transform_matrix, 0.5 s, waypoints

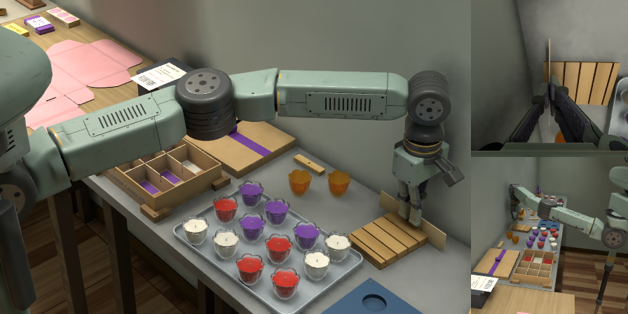R 677 -546 46, 6 -2 -100, -91 42 -6, 1. Base. Camera -364 -751 877, 72 39 -58, 48 -88 0
matrix: -0.421 -0.905 0.060 0.677 -0.907 0.420 -0.024 -0.546 -0.003 -0.064 -0.998 0.046; gripper: 0.001
base: 0.000 0.000 0.000

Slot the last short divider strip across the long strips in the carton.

matrix: -0.420 -0.905 0.059 0.672 -0.907 0.420 -0.024 -0.537 -0.003 -0.064 -0.998 0.096; gripper: 0.000
